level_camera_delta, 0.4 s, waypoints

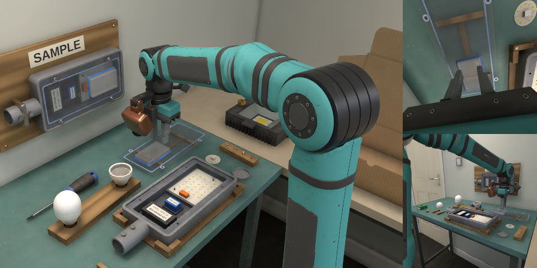R -83 690 1020, 0 100 0, 80 0 -59, 30. Camera 751, 3 55 83, 100 -5 0

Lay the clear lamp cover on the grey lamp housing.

R500506499500500500546
